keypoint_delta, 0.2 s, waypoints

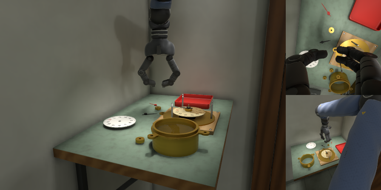R 61 161 809, 0 100 1, 99 0 -13, 22, tips 0 -28 159, 15 18 160, -15 17 160. Base. Camera 279, -1 23 97, 100 3 0

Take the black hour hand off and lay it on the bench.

R533499475513500482485500512t500511500i500497500m500498500 B500500500
